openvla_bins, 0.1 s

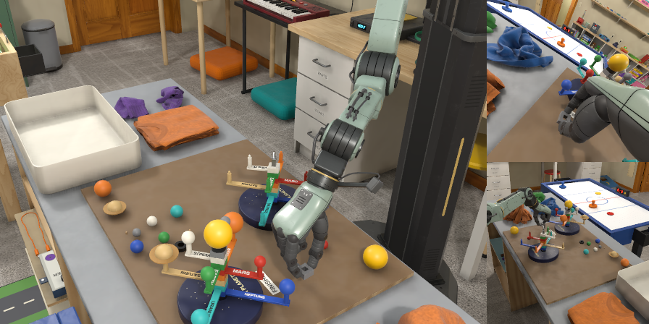R 121 208 1011, 8 90 43, -82 30 -48, 9, tips 19 36 148, 21 75 150, 8 54 76, -13 51 68. Base. Camera 1543, 0 -85 -53

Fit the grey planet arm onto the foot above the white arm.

125 111 131 130 141 136 0 128 128 128 128 128 128 128 128 128 128 128 128 128 128 128
